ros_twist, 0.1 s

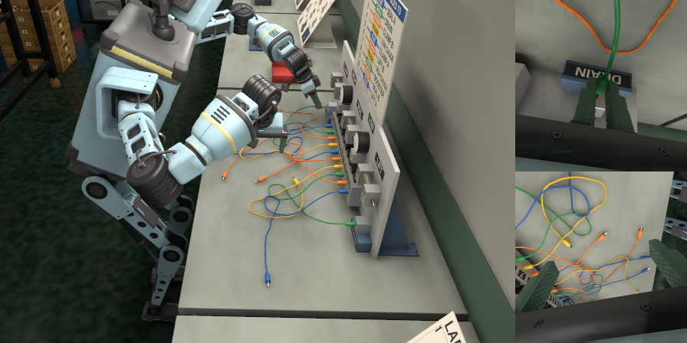R 405 -343 238, 0 34 -94, -100 0 0, 110. L 643 220 68, 50 -1 -86, 2 100 0, 12. Base. Camera 387 -1339 912, 1 80 -60, 100 0 2

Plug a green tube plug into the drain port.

right_twist: {linear: {x: 0.000, y: 0.000, z: 0.000}, angular: {x: 0.00, y: 0.00, z: 0.00}}
right_gripper: {position: 0.110}
left_twist: {linear: {x: 0.022, y: -0.002, z: 0.004}, angular: {x: 0.00, y: 0.00, z: 0.00}}
left_gripper: {position: 0.000}
cmd_vel: {linear: {x: 0.000, y: 0.000}, angular: {z: 0.00}}
